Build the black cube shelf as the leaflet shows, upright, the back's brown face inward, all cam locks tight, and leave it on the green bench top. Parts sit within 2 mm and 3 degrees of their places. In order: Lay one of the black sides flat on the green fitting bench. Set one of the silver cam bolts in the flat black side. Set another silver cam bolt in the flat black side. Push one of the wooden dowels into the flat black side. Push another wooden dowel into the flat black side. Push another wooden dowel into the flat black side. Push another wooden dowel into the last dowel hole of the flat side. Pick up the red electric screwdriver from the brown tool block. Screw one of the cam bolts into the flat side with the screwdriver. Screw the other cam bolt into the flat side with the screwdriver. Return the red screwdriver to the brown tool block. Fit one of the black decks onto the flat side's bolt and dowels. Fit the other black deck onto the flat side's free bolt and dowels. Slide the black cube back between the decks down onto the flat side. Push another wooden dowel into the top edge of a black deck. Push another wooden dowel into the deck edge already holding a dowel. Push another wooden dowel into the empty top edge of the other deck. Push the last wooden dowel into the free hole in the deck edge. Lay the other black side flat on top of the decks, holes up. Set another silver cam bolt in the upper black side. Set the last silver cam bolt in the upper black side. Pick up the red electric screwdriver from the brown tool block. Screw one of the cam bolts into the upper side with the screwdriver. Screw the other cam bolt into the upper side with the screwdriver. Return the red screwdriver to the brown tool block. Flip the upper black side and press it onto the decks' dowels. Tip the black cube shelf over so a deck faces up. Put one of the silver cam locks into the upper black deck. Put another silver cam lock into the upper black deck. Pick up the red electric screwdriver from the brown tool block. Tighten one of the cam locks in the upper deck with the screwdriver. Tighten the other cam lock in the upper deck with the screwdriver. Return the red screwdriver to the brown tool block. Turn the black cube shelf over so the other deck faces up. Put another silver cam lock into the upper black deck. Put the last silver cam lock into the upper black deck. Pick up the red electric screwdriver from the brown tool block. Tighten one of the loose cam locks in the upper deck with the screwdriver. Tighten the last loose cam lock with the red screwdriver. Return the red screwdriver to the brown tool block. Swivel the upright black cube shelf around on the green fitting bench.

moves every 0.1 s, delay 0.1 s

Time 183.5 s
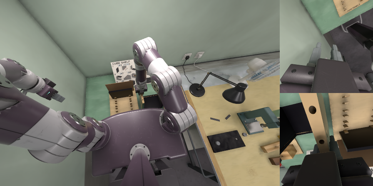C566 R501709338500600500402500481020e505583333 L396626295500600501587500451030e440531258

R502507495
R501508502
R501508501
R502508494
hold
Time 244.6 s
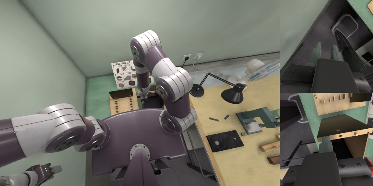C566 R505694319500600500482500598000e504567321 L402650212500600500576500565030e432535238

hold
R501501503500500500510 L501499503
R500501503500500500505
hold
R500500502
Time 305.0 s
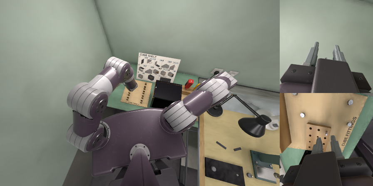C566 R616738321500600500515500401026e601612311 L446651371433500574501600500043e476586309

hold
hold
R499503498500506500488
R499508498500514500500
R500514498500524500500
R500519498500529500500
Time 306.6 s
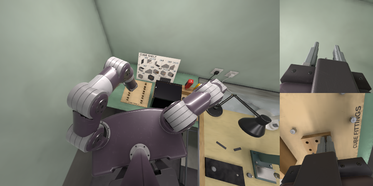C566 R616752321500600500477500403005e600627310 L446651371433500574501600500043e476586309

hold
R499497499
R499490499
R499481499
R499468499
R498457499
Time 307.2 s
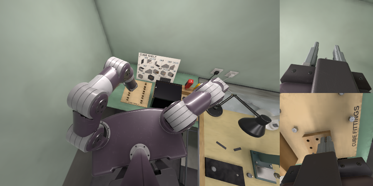C566 R616747321500600500477500403005e601619310 L446651371433500574501600500043e476586309

R496446500
R492440500
R490436500
R489435500
R488435501
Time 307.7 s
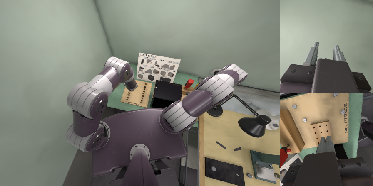C566 R613717321501600501477501403005e598588310 L446651371433500574501600500043e476586309

R489435501
R489435501499499501500
R485438502
R471450505500499501500
R456464508500499501500
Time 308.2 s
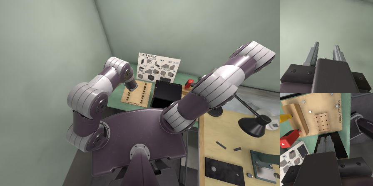C566 R606684323501600501478501403005e583560305 L446651371433500574501600500043e476586309

R446482511
R444493512
R456499509
R472500505
R486500501
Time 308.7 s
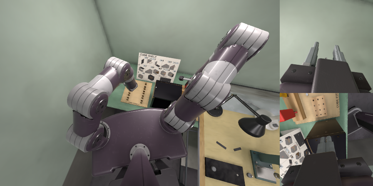C566 R583677328501600500478500402005e569554309 L446651371433500574501600500043e477586309

hold
hold
hold
hold
hold
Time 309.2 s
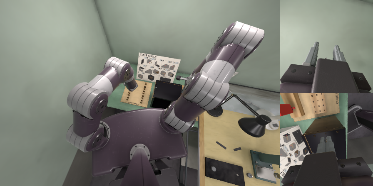C566 R580678328500600500478500402005e568554310 L446651371433500574501600500043e476586309

R499499500
hold
hold
hold
R498503499500499500500
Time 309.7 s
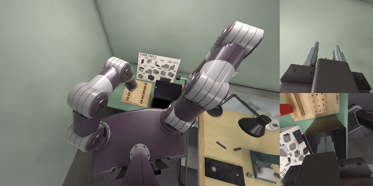C566 R581678329500600500478500402005e568554310 L446651371433500574501600500043e476586309

R498508499
R499513499
R499514499
R499512499501500500500
R499507499
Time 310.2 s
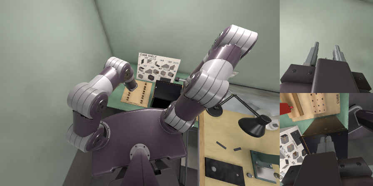C566 R580684329500600500479500402005e570559313 L446651371433500574501600500043e476586309

R499503498
hold
hold
hold
hold
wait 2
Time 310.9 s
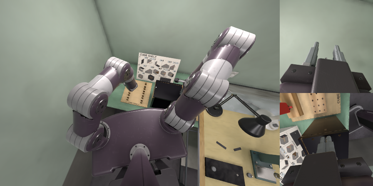C566 R580685329500600500479500402005e571560314 L446651371433500574501600500043e476586309

R500499499
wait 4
R499501499
R499502499500504500500
R499502499500511500500
R499502498500522500500
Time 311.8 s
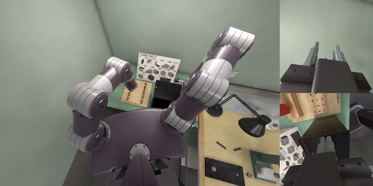C566 R580686329500600500472500404005e571561314 L446651371433500574501600500043e476586309

R499503498500534500500
R499504498500542500500
R499503498501546501500
R499503499501546501500
R499502499500545500500
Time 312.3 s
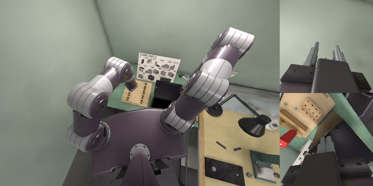C566 R581686329500600501415500447005e572561315 L447651371433500574501600500043e477586309

R499502499500534500500
R499502499500517500500
hold
hold
hold
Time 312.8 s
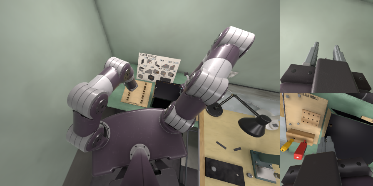C566 R581686329500600500403500475005e573561316 L446651371433500574501600500043e477586309

R500500499500500500515
R500499499
hold
R499496498
R498490497
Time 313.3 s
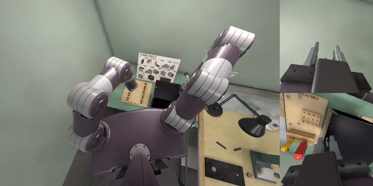C566 R580686329500600500403500475020e572560315 L446651371433500574501600500043e476586309

R499482499
R505473503
R514468510500498500500
R526484522500491500500
R536505534500482500540
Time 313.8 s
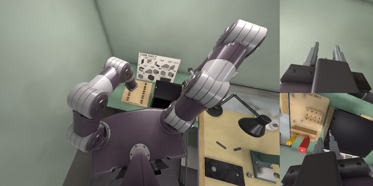C566 R587675334500600501405500470020e571553311 L446651371433500574501600500043e477586310

R539519541499472500540
R538524544500464499540
R536525543501459499515
R534524541501457499500
R532522538501459499500
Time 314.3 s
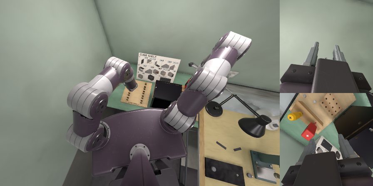C566 R606687356499600500441499419064e581573323 L446651371433500574501600500043e476586308

R528520533501465499500
R521515524501475499500
R513509515501485499500
R506504507501493499500
hold
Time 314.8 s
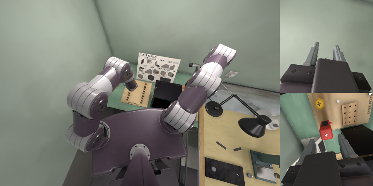C566 R615694368499600499477499403064e586588328 L446651370433500574501600500043e476586308

hold
hold
R499505498
R498512498
R497522498
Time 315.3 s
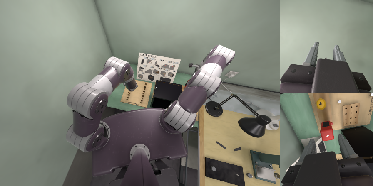C566 R615697368500600500478500403064e586590328 L446651371433500574501600500043e476586309

R496530497501500499500
R497533497
R498532498
R499531499
R499530499
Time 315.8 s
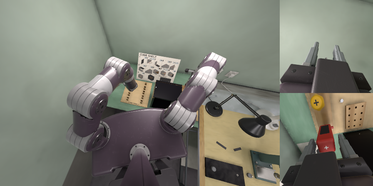C566 R614714367500600500478500403064e587604330 L446651371433500574501600500043e476586309

R499524499
R499516499
R499507499
hold
hold
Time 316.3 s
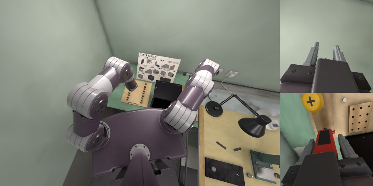C566 R614722368500600501478501403064e587612330 L446651371433500574501600500043e476586309

R500498499500500500460
R500498499500500500460
R499498499500500500460
R499499498500500500490
R499499498500500500490
R499499498500500500490
R499497498
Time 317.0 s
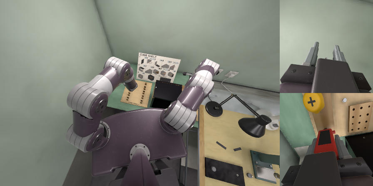C566 R615722368500600501478501403046e587612330 L446651371433500574501600500043e476586309

R499491499
R499482499500500500500
R499467498
R499456498
R498448498
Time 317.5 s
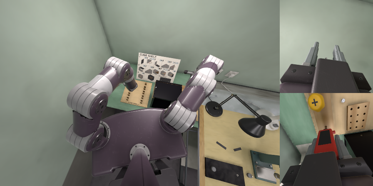C566 R614711367500600501478501403046e587600329 L446651370433500574501600500043e476586308

R495447498
R486446500
R475445501500499500500
R468444501
R465445501
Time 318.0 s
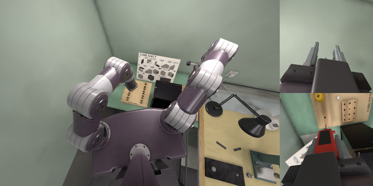C566 R606683368501600502478502402046e578575326 L446651371433500574501600500043e476586309

R465445501499501501500
R465446501499502501500
R464447499500503501500
R462449497500503501500
R457453493500503501500
